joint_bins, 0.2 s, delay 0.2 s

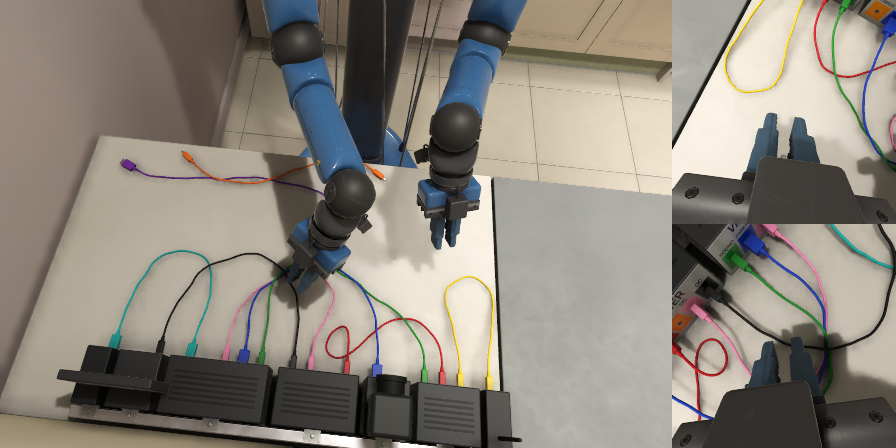R joints -23 21 78 -27 -84 62, 616 -100 91, 40 -33 -86, -64 -77 -1, 16. L joints -15 1 113 -15 -89 30, 516 154 129, 46 14 -88, 30 -95 0, 16. Torso joints 780. Base. Camera 850 -33 888, -41 -2 -91, -11 99 3

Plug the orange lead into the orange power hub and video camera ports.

133 118 142 126 112 145 57 115 123 133 118 120 151 57 128 128 128 128
